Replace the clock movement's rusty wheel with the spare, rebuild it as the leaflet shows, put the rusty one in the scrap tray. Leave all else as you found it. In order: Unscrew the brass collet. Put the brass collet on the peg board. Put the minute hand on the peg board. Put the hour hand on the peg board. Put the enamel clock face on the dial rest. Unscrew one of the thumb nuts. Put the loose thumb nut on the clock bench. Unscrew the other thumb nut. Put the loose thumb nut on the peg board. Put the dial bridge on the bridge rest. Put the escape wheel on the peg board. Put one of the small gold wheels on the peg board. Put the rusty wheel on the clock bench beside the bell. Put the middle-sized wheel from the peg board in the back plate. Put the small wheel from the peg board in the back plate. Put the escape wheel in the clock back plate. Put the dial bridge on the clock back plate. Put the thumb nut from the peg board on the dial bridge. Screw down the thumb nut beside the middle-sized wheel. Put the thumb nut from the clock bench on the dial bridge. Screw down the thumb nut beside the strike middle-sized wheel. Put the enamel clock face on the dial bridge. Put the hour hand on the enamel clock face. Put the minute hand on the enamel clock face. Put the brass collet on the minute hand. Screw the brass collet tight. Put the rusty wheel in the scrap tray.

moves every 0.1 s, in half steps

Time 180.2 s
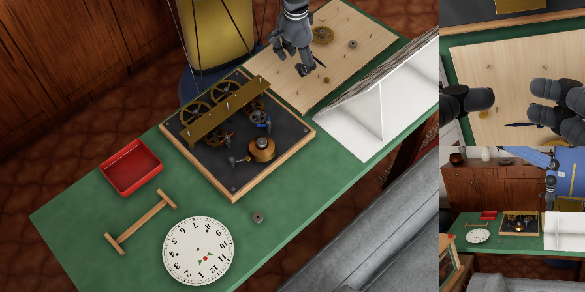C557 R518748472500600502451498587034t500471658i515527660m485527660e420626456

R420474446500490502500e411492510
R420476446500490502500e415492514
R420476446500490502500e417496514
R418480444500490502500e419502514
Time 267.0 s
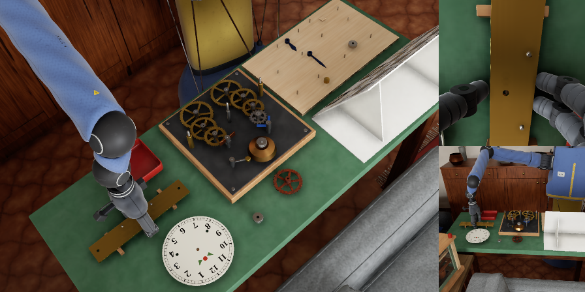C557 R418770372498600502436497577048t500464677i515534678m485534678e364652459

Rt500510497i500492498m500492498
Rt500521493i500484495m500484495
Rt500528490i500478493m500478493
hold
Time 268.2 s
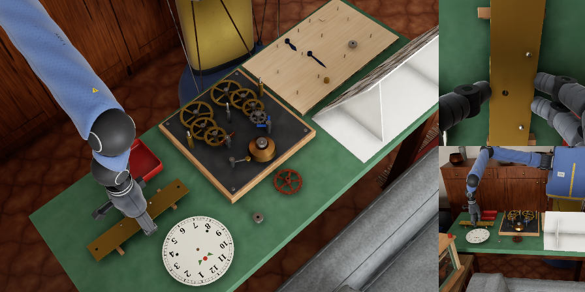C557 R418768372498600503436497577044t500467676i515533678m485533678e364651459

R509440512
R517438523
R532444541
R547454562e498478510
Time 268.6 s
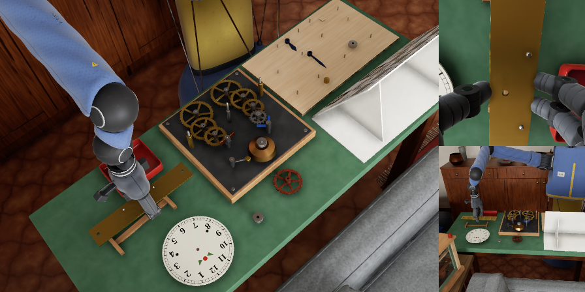C557 R423755379498600502436497577044t500466676i515533678m485533678e362646462

R557456573e498478510
R563454577e498480510
R563454579e500482508
R563456579e504482506
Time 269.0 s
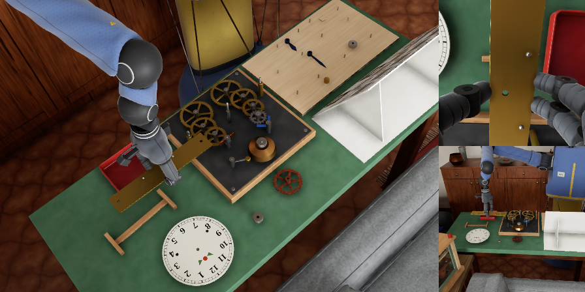C557 R437746395498600502436497577044t500467676i515533678m485533678e360640465

R565456579e514464509
R565458579e521450513
R566462581e522462509
R566470583e518480501
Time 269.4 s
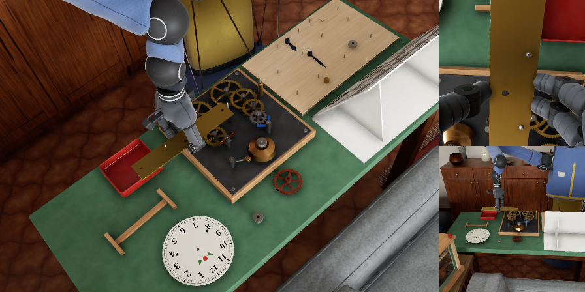C557 R451739412498600502436497577044t500467676i515533678m485533678e363631468

R566480583e518488497
R566490583e522492493
R568494583e528492491
R568492583e530490491
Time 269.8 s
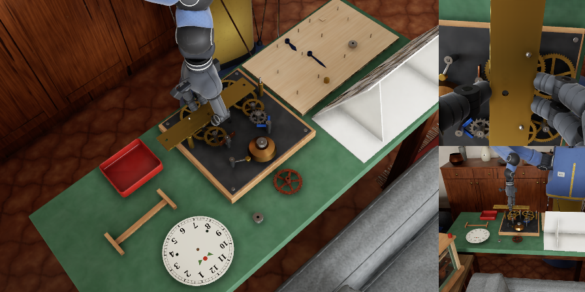C557 R463737428498600502436497577044t500467676i515533678m485533678e368628468

R559492573e526492491
R545492558e522496491
R528504537e514504491
R517516521502498498500e508512490
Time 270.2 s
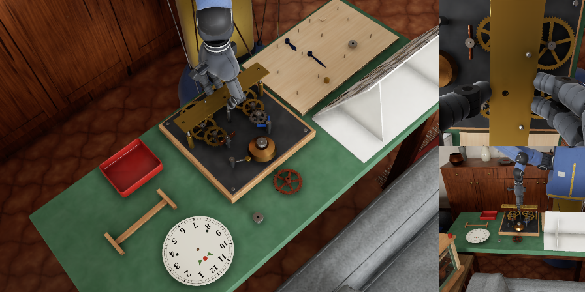C557 R473737440497600502436497577044t500467676i515533678m485533678e374626466

R510522510
R504520506
R502510504
hold
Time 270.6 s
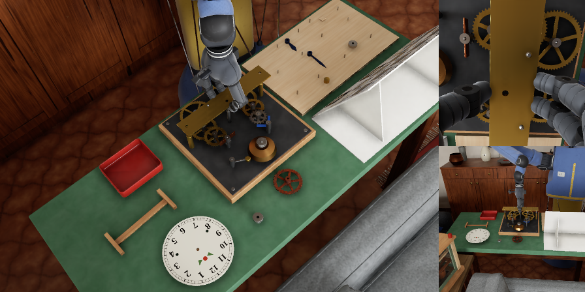C557 R474743441498600503436497577044t500467676i515533678m485533678e375628464

hold
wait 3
R500496502
R500496500
R502498502
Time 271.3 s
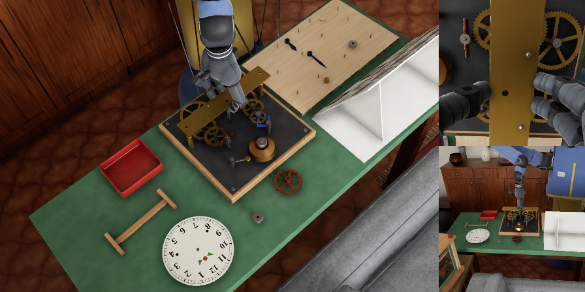C557 R474743441498600503436497577044t500467676i515533678m485533678e374628464

R502498502
R502498502
R502498502
R502500504
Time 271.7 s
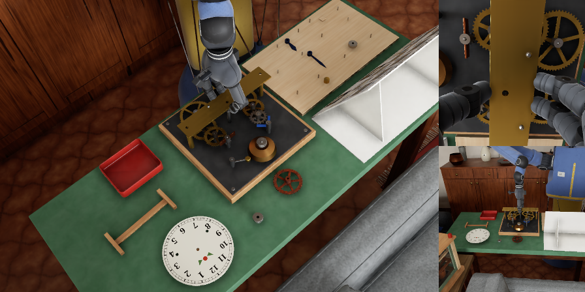C557 R474744441498600503436497577044t500467676i515533678m485533678e375629464

R500502504
R500504502
R502504502
R502504502
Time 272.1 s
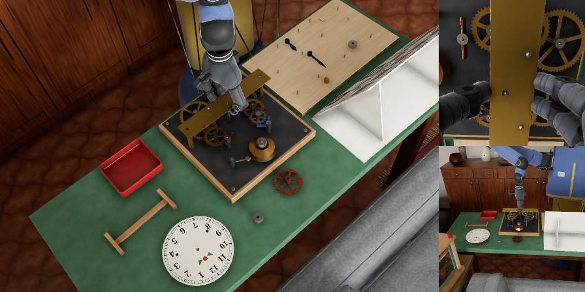C557 R474746441498600503436497577043t500467676i515533678m485533678e375630463

R502502502
R500500502
R500500502
R502500504
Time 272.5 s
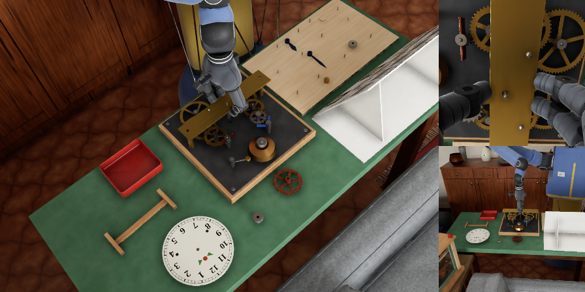C557 R474747441498600503436497577043t500467676i515533678m485533678e375631463

R502500504
R502502502
R500502502
R500502502
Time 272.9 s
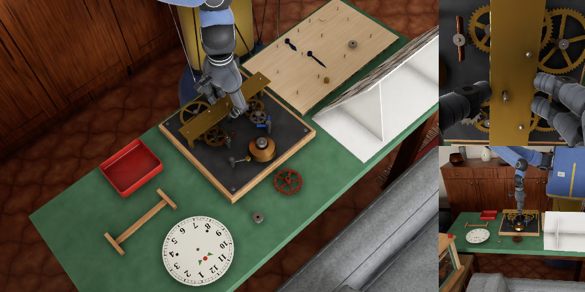C557 R474749441498600503436497577044t500467676i515533678m485533678e375632462

R502504504
R502504504
R502502502
R500502502
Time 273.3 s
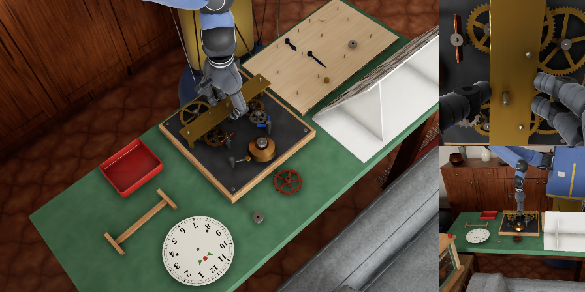C557 R474751441498600503436497577043t500467676i515533678m485533678e375633462

R500502502e504504498
R502502502e502502498
R502500504e500504498
R502500504t500527491i500477493m500476492e498506498
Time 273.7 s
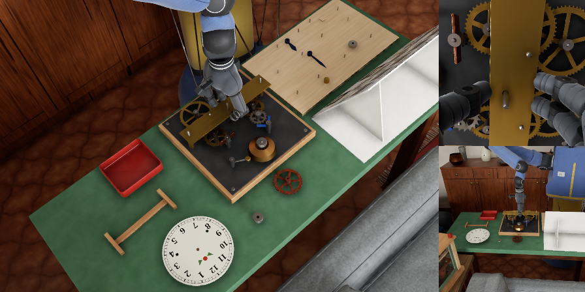C557 R474752441498600503436497577043t500467676i515533678m485533678e376633462

R500498502e500506498
R500494502
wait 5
R502498502t500522493i500483495m500483495
Rt500518496i500488498m500487497
Rt500496505i500506504m500503502
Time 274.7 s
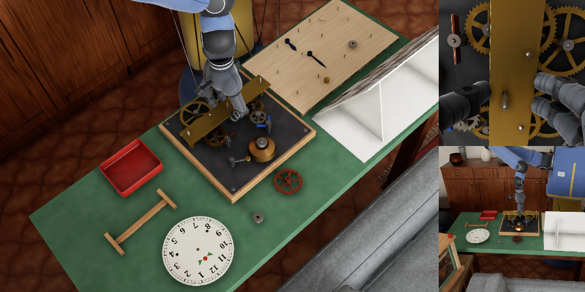C557 R474752441498600503436497577044t500466676i515533678m485533678e375633461

Rt500465507i500530506m500534506
Rt500449502i500551501m500542504
Rt500449496i500546498m500543499
Rt500472494i500531494m500527495
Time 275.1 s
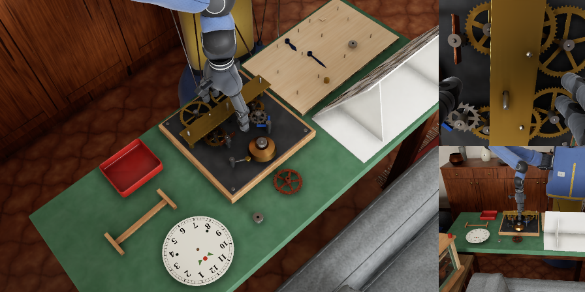C557 R474752441498600503436497577129t500421681i515576682m485571683e376633461

Rt500487496i500515496m500519495
Rm500512497
R502496504t500500499i500500499m500502498
R502480504t500510499i500489499m500490499
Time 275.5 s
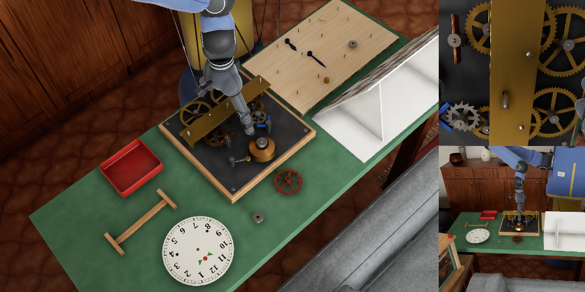C557 R474752441498600503436497577152t500409677i515590678m485589679e376633461

R502458502t500511500i500489500
R506446506t500511499i500489499m500489499
R513446513t500508500i500489500m500489500
R531460523498494502500t500507500i500488500m500488500
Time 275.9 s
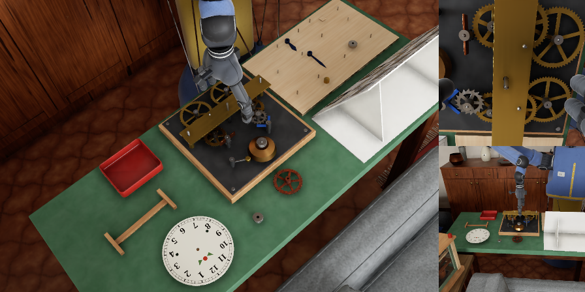C557 R476742442499600502436497577129t500423677i515575678m485574678e375629464

R550478536498488500500t500506500i500488500m500488500e542476498
R570486547500484500500t500506499i500488500m500488500
R580488558500482498500t500507499i500488500m500488500
R583492560498480498500t500508500i500488500m500488500
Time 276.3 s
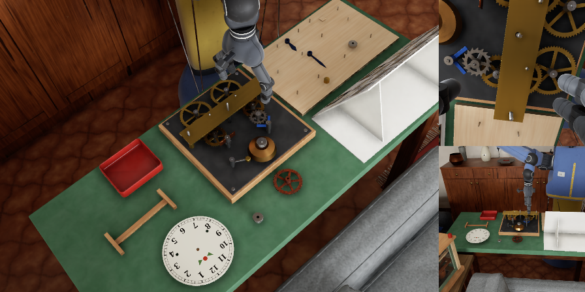C557 R490739452498600501427498569107t500431677i515560678m485559678e388623462

R583494560498480498500t500509500i500488500m500488500e573486489
R585502562500480498500t500509500i500488498m500488496e576486491
R585508562500480498500t500509500i500488492m500488491e579494489
R583516560500480498500t500509500i500488487m500487485e581502488
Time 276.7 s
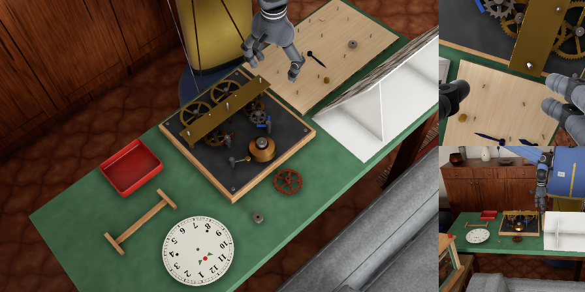C557 R508740464499600500418499557081t500441677i515545676m485544674e407620461

R582522558500482498500t500510500i500488484m500488486e583508488
R581526560500482498500t500510497i500489489m500489491e587512488
R581526560500482498500t500512491i500490495m500491496e588512492
R582526558500482498500t500512486i500497499m500498499e590514496
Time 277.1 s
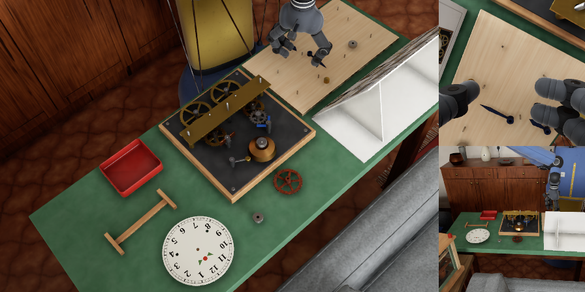C557 R527745477499600499410500544054t500454674i515531661m485530661e428620459

R582526558502480498500t500512485i500496499m500497499e590516498
R582526558502480498500t500511490e592518502
R581528560500482498500t500508495e594520506
R581528560500482498500t500503501e594520510
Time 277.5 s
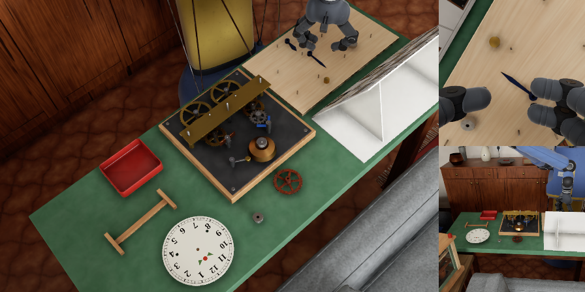C557 R545752489499600500405499531037t500468659i515528660m485528660e450623461

R582526558500482498500t500496504i500498499m500497499e591520514
R580526556500482498500t500499500i500499500m500499500
R576524553500482498500t500504498
R562520545500486498500t500505497
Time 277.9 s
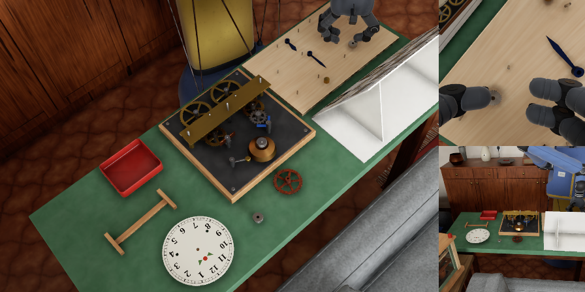C557 R563758501499600500401499517036t500468660i515527660m485526660e471627465

R545514534500490498500
R523506519m500501500
R508500508
hold
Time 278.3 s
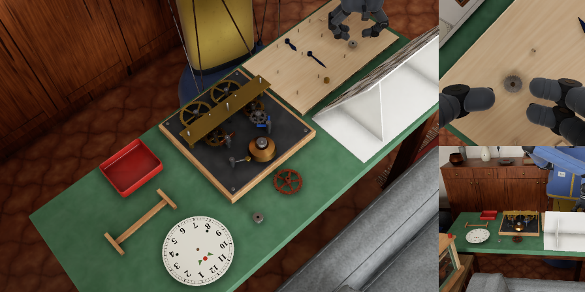C557 R569760506500600500401500513033t500471659i515527660m485527660e478629467

R500498502
hold
hold
R500514502
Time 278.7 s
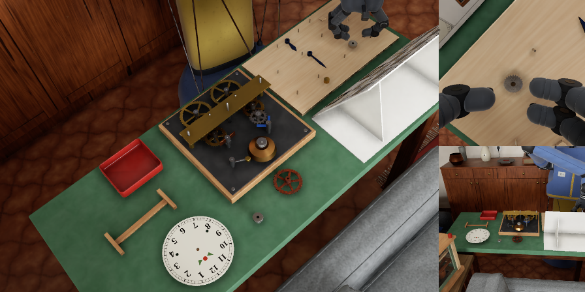C557 R569761506500600500401500513033t500471659i515527660m485527660e478629467

R500528502e510516496
R502532502
R502528502
R500526504
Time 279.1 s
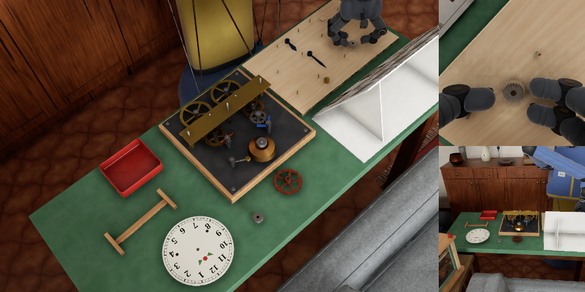C557 R569768506500600500401500513033t500471658i515527660m485527660e480633466

R500522502
R502516502
R502508504
R500502504
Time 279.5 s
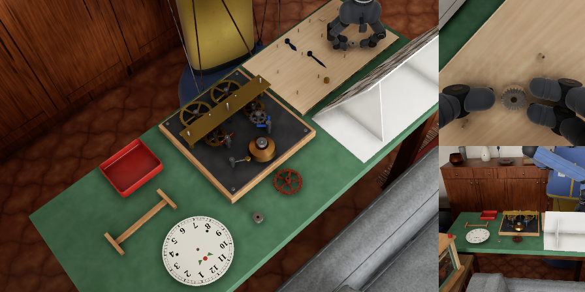C557 R569771506500600500401500513033t500471658i515527660m485527660e481635465

R500502502
hold
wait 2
Rt500505500i500495500m500495500
hold
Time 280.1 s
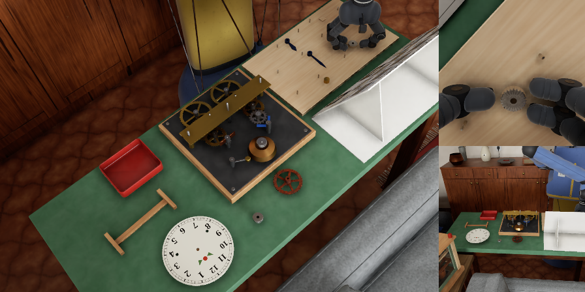C557 R569772506500600500401500513032t500472659i515526660m485527660e481636465

hold
Rt500503500i500495500m500495500
Rt500502500i500495500m500495500
Rt500503500m500495500
